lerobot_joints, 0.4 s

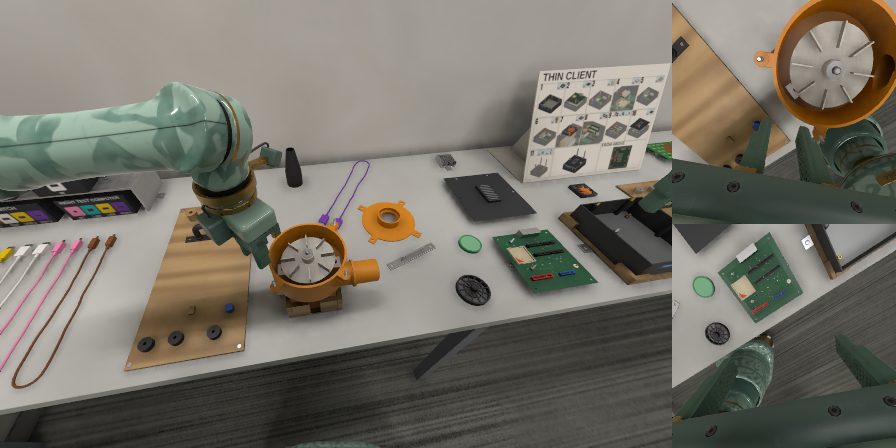R joints 134 82 -103 99 152 -140 82, 419 -490 1058, -1 0 -100, -17 -99 0, 110. L joints 103 38 -86 122 132 -114 80, 414 130 958, 0 0 -100, -65 -76 0, 29. Torso joints 257. Base. Head 0 48. Camera 179 0 1290, 67 0 -74, 0 -100 0
{"right_j1.pos": 134.3, "right_j2.pos": 82.0, "right_j3.pos": -103.0, "right_j4.pos": 99.1, "right_j5.pos": 152.3, "right_j6.pos": -140.5, "right_j7.pos": 82.2, "right_grip.pos": 100, "left_j1.pos": 103.2, "left_j2.pos": 38.4, "left_j3.pos": -86.2, "left_j4.pos": 121.7, "left_j5.pos": 131.5, "left_j6.pos": -114.1, "left_j7.pos": 80.4, "left_grip.pos": 26, "t1.pos": 257.2, "forward.pos": 0.0, "left.pos": 0.0, "turn_left.pos": 0.0, "pan.pos": 0.0, "tilt.pos": 47.9}

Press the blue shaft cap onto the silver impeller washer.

{"right_j1.pos": 134.4, "right_j2.pos": 82.0, "right_j3.pos": -103.0, "right_j4.pos": 99.1, "right_j5.pos": 152.3, "right_j6.pos": -140.5, "right_j7.pos": 82.2, "right_grip.pos": 100, "left_j1.pos": 94.2, "left_j2.pos": 53.2, "left_j3.pos": -84.6, "left_j4.pos": 130.4, "left_j5.pos": 124.4, "left_j6.pos": -113.5, "left_j7.pos": 71.1, "left_grip.pos": 26, "t1.pos": 257.0, "forward.pos": 0.1, "left.pos": 0.0, "turn_left.pos": 0.0, "pan.pos": -0.1, "tilt.pos": 47.9}
